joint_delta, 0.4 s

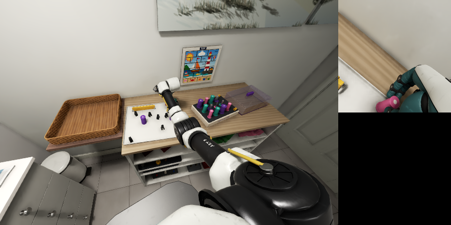R joints 49 10 50 3 -62 7, 677 -353 59, 0 0 -100, 98 -22 0, 14, tips 15 30 124, 24 59 125, 7 60 126, -10 40 63, -21 39 57. Torso joints 398. Base. Head -29 46. Camera 70 -43 640, 60 -33 -73, -48 -88 0

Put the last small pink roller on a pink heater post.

R496524618503383526486t501511497i499495498m500494497r500500495l500501496
